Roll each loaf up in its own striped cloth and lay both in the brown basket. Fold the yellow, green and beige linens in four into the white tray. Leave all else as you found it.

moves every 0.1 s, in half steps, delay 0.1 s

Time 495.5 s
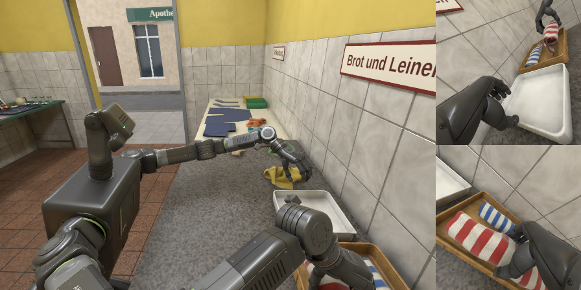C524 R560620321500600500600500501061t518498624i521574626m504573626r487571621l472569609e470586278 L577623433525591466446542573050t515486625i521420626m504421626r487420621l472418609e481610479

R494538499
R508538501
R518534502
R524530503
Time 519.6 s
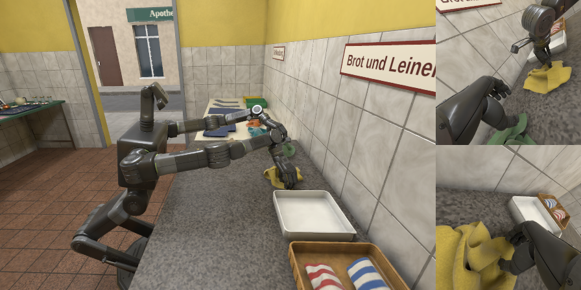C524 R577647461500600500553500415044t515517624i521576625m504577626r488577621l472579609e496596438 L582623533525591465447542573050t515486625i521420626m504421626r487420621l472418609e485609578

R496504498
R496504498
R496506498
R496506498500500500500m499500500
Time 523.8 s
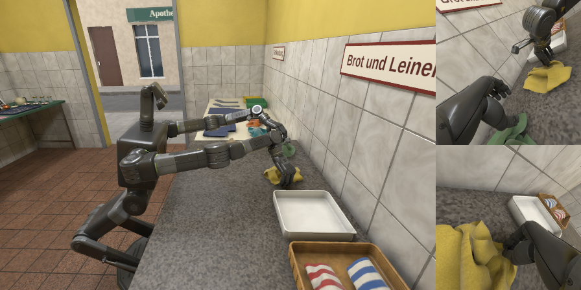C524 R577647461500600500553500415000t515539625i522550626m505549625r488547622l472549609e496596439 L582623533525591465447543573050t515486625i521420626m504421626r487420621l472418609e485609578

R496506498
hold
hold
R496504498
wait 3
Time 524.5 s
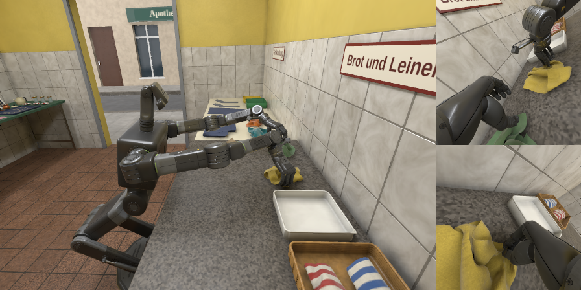C524 R577647461500600500553500415000t515539625i522550626m505549625r488547622l472549609e496596439 L582623533525591465447543573050t515486625i521420626m504421626r487420621l472418609e485609578

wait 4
R496490500
R494482501
R494468503
R492458503
R492460503
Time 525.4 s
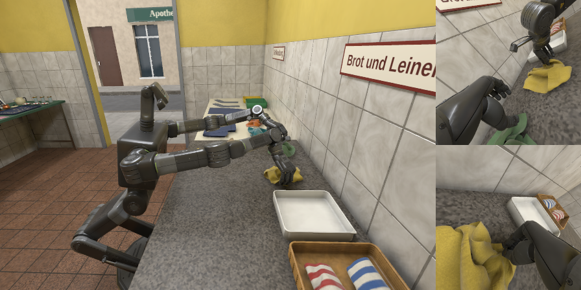C524 R576643462500600500553500415000t515539625i522550626m505549626r488547622l472549609e496593439 L582623533525591465447542573050t515486625i521420626m504421626r487420621l472418609e485609578

R494472501
R496486500
hold
hold
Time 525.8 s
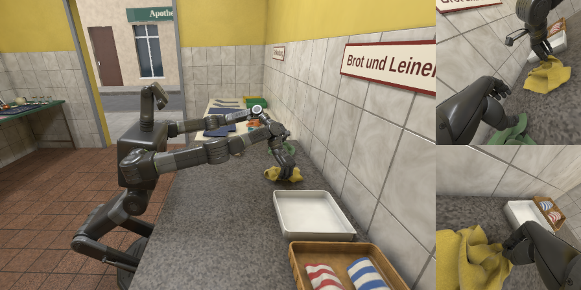C524 R576638463500600500553500415000t515539625i522550626m505549626r488547622l472549609e495591439 L582623533525591465447543573050t515486625i521420626m504421626r487420621l472418609e485609578

hold
R496484504 L494494499500498502500t500502500i500498500m500498500r500498500l500498500
R495468510498498498500 L492492503497494506500t500505500i500495500m500495500r500495500l500495500
R492452515496494498500e496492518 L487490505497490510500l500496500
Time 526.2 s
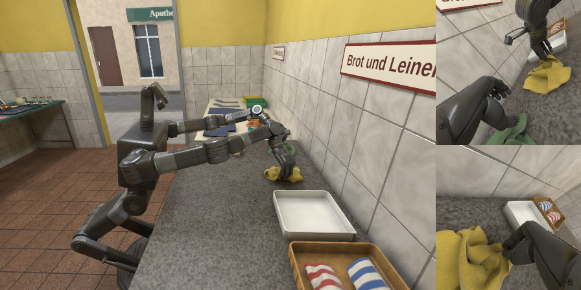C524 R576635464501600500554499416000t515539625i522550626m505549626r488547622l472549609e495590441 L581623533524591465444542572054t515487625i521418626m504419626r487418621l472416609e484609579

R490444517496494498500 L485488506497488512500
R488438517498494498500 L485486506494488513500l500499500
R488436515496494498500 L485488506494488513500
R489436511496492498500 L485488504496488514500
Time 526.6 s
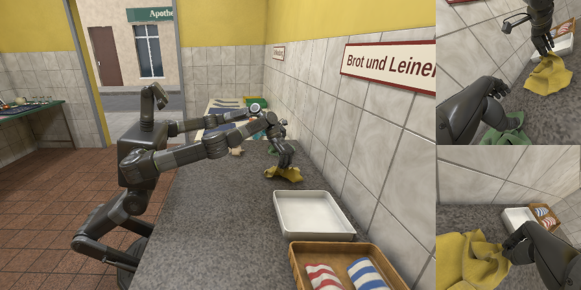C524 R574622468502600497558496419000t515539625i522550626m505549626r488547622l472549609e493585444 L578621535518591464434539565059t515490625i521416626m504416626r487415621l472413609e483608583

R487438509496490496500 L485486504496488514500
R483440508496486496500 L484486502494488513500
R483442504495482493500 L484486502494488513500
R481442504493480493500 L483488504497488512500
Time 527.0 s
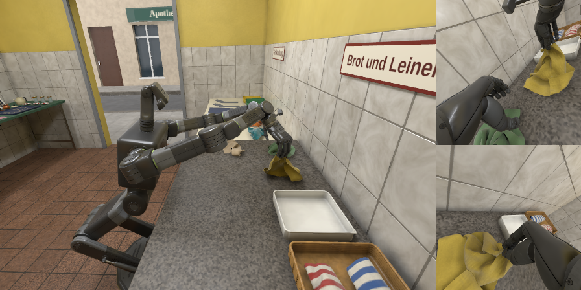C524 R572610470506600494566491425000t514539625i522550626m505549626r488547622l472549609e491578441 L575619536512592462425534557060t515491625i521416626m504416626r487415621l472413609e481607586

R481444504495480493500 L484488502497488512500
R480444502495480491500t505537481 L484488502494488513500
R478446502495480491500 L484486500494488513500
R478448502495480493500 L482486498494488513500
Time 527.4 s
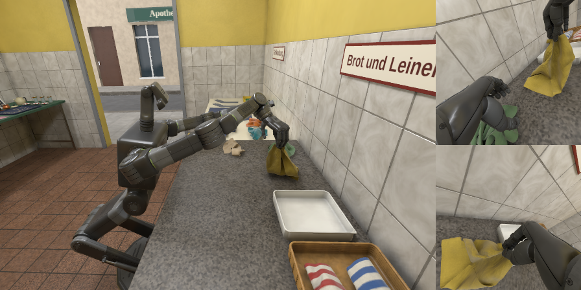C524 R568598471513599491575484436000t514539625i522550626m505549626r488547622l472549609e489571434 L572617537507591459417528549060t515491625i521416626m504416626r487415621l472413609e479605589

R478448502495480493500 L482488500495488511500
R478448500495480493500 L480488500491490509500
R478448500493480493500 L480488500489490509500
R478448498495480491500 L480488500487490509500
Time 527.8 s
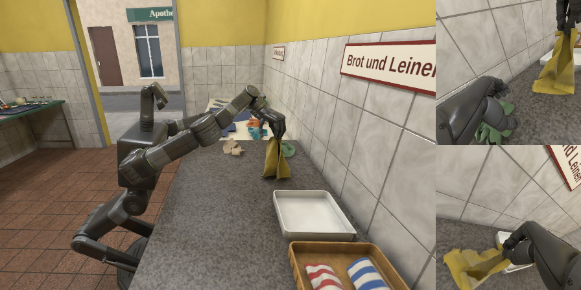C524 R564587471520597488583477449000t514539625i522550626m505549626r488547622l472549609e486565428 L568614537503589454412524540060t515491625i521416626m504416626r487415621l472413609e477605592

R480450498495480491500 L480488498487490507500
R480452496495482489500 L480488498487490507500
R480452498497482488500 L480490498487490507500
R480452496497482488500 L480490500485490508500e482500520
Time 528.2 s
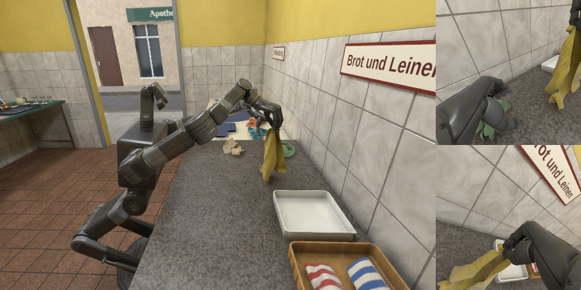C524 R561577471529595489587469462000t514539625i522550626m505549626r488547622l472549609e483561422 L565612537503584446408523531060t515491625i521416626m504416626r487415621l472413609e473607596

R480452496497482488500 L478490498485490508500
R478454496497482488500 L478488498487490507500
R481456494499482488500 L478490496487488507500
R481454492497482488500 L478488496487488507500
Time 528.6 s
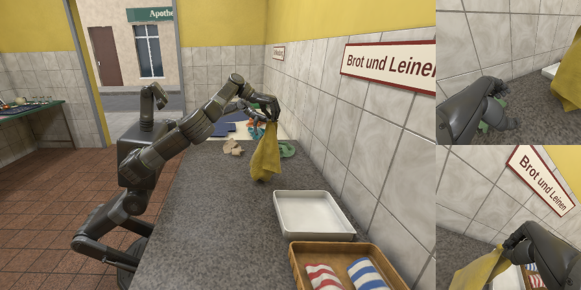C524 R557567471539592492588460474000t514539625i522550625m505549626r488547622l472549609e479558415 L560610536503578437404521521060t515491625i521416626m504416626r487415621l472413609e469607601

R481456492497480488500 L476488495487490509500
R481454494497480488500 L476488495487490509500
R481456492497482488500 L476490495487490507500
R481458492497482488500 L476490495487490507500
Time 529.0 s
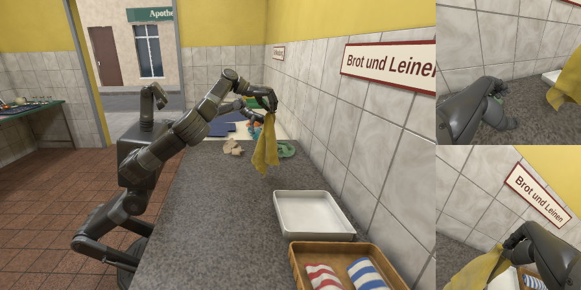C524 R554558470548588495587452488000t514539625i522549625m505550626r488547622l472549609e476556408 L556608535504572430402517511060t515491625i521416626m504416626r487415621l472413609e465607605

R481460492497482488500 L476488495487490507500
R483462490499482490500 L479490494487490507500
R485466490499484490500 L481492494489492507500
R487474493499488492500 L483492494491494505500
